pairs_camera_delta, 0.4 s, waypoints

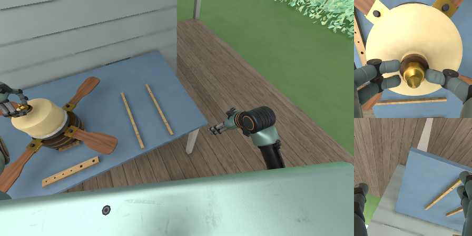R 215 12 662, -15 3 99, -71 69 -13, 126, tips 0 -75 146, 12 74 147, -12 74 147. L -666 -42 611, 0 50 87, -32 -82 48, 30, tips 0 24 129, 12 -23 130, -12 -23 130. Base. Camera 800, 0 -50 -87

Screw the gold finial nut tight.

R: position x=+0 y=+0 z=+0 rotation rx=-0.1 ry=+0.0 rz=+0.0 thumb thumb_x=+0 thumb_y=+0 thumb_z=+0 index index_x=+0 index_y=+0 index_z=+0 middle middle_x=+0 middle_y=+0 middle_z=+0 | L: position x=-1 y=+0 z=+1 rotation rx=+0.3 ry=+0.5 rz=+1.3 grip=-8 thumb thumb_x=+0 thumb_y=-5 thumb_z=-2 index index_x=+0 index_y=+4 index_z=-1 middle middle_x=+0 middle_y=+4 middle_z=-1 | base forward=+0 left=+0 turn_left=+0.0
